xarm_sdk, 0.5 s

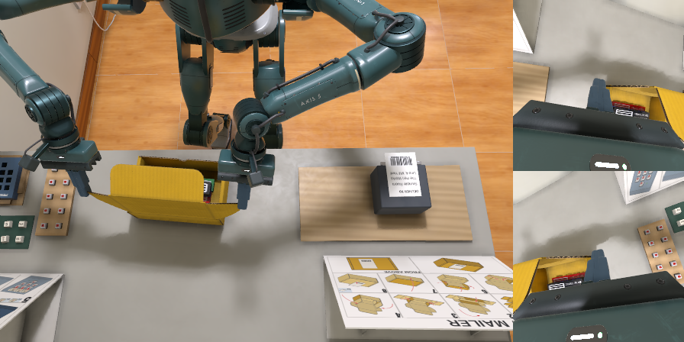R 553 -242 185, 56 7 -82, -2 -99 -10, 0. L 558 116 187, 57 -9 -82, -1 -99 10, 0. Base. Camera 749 196 985, -31 -7 -95, -8 100 -4
right.set_servo_cartesian([552.8, -242.3, 185.5, -173.0, -34.0, -5.3])
right.set_gripper_position(0)
left.set_servo_cartesian([558.3, 115.8, 187.2, 172.9, -34.4, 3.2])
left.set_gripper_position(0)
base.move(0.0, 0.0, 0.0)

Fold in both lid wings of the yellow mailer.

right.set_servo_cartesian([528.7, -231.3, 183.7, -173.4, -23.5, -3.5])
right.set_gripper_position(2)
left.set_servo_cartesian([533.7, 106.2, 186.0, 173.1, -23.9, 1.9])
